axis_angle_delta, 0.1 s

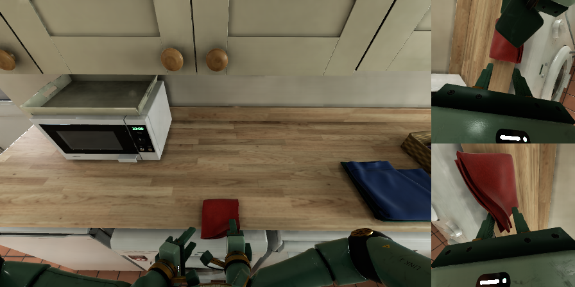R 315 -56 945, 85 1 -53, 53 0 85, 38. L 275 76 977, 75 -38 -53, -58 0 -82, 43. Base. Head 0 46. Camera 99 0 1583, 70 0 -72, 0 -100 0

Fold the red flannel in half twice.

right position: 0.0 0.0 -0.3; rotation: 0.01 -1.00 0.00 2.9
left position: 0.0 0.0 0.0
base: 0.0 0.0 0.0
